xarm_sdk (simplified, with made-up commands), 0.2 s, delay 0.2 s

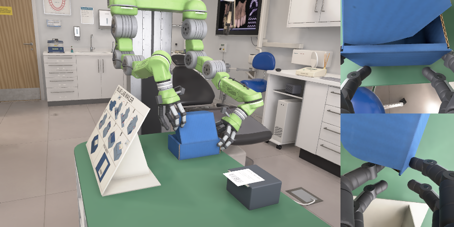R 580 -103 877, 16 21 -97, 92 33 22, 31, tips 18 -23 147, 18 24 147, -18 23 146, -18 -23 146. L 563 95 782, -2 -72 -70, -100 4 -1, 115, tips 18 63 145, 18 -67 144, -18 -48 147, -18 47 147. Base. Camera 1536 -490 1216, -90 35 -27, 35 94 3
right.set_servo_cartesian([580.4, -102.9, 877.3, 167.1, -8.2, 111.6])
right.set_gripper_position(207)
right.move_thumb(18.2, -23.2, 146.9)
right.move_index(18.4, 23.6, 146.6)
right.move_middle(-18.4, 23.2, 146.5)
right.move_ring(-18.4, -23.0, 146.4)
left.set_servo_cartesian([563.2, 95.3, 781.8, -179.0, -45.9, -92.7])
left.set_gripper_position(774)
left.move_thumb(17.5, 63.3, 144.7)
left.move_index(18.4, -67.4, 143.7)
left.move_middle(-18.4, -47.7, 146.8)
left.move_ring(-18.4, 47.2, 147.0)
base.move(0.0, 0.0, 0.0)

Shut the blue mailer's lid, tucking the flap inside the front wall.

right.set_servo_cartesian([575.1, -102.1, 873.3, 166.9, -8.0, 111.7])
right.set_gripper_position(104)
right.move_thumb(18.7, -22.7, 146.4)
right.move_index(18.4, 19.4, 145.9)
right.move_middle(-18.4, 23.2, 147.2)
right.move_ring(-18.4, -23.2, 146.5)
left.set_servo_cartesian([563.7, 95.2, 782.1, -179.7, -46.0, -91.7])
left.set_gripper_position(676)
left.move_thumb(18.2, 49.3, 146.8)
left.move_index(17.4, -46.6, 146.6)
left.move_middle(-18.4, -47.5, 146.9)
left.move_ring(-18.4, 47.0, 147.0)
base.move(0.1, 0.1, 0.0)
